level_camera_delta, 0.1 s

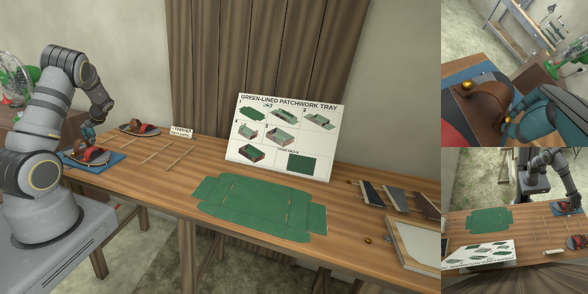R -552 430 865, 0 100 0, -93 0 37, 2, tips 13 29 104, 13 52 105, 6 37 53. Base. Camera 486, 1 45 89, 100 -3 0

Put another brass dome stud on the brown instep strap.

R499508500500500500498t501511496i502488496m500500500 B500500500
